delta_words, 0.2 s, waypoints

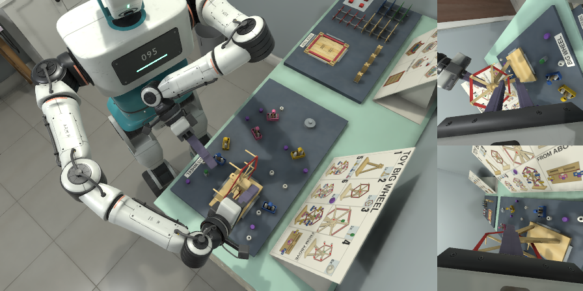R 59 785 263, 54 50 68, -31 87 -39, 0. L -63 795 359, 56 64 -52, -23 72 65, 30. Base. Camera 972, -4 89 46, 100 5 0

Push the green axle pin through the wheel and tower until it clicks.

R right 0 open 1 L left 6 down 11 away 4 tipnear 9 ccw 13 tipleft 13 B500500500
